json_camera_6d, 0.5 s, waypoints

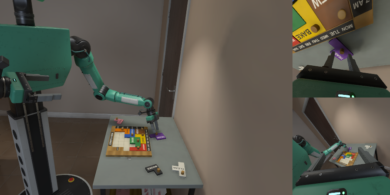R -337 -37 614, 66 -5 75, 64 57 -52, 110. L 71 239 1290, 25 95 16, 49 -27 83, 42. Base. Camera 727, 7 -93 -36
{"right": {"position": [-0.337, -0.037, 0.614], "rotation": [0.405, -0.820, -0.404, 0.638, 0.570, -0.518], "gripper": 0.110}, "left": {"position": [0.071, 0.239, 1.290], "rotation": [-0.831, 0.132, 0.540, 0.495, -0.267, 0.827], "gripper": 0.042}, "base": [0.000, 0.000, 0.000]}

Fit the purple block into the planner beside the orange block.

{"right": {"position": [-0.337, -0.037, 0.615], "rotation": [0.403, -0.821, -0.405, 0.638, 0.569, -0.519], "gripper": 0.110}, "left": {"position": [0.075, 0.259, 1.295], "rotation": [-0.831, 0.132, 0.540, 0.495, -0.267, 0.827], "gripper": 0.042}, "base": [0.000, 0.000, 0.000]}
